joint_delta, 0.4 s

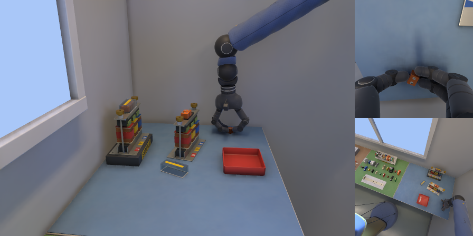R joints 78 75 -111 78 -63 -2 105, 583 -820 862, -8 -9 -99, 98 -17 -7, 15, tips 0 -22 159, 15 11 158, -15 21 161. Torso joints 895. Base. Camera 562 317 1322, 20 -92 -34, -98 -21 -1

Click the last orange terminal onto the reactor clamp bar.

R511510506507488504461519t500493500i500515502m500507499
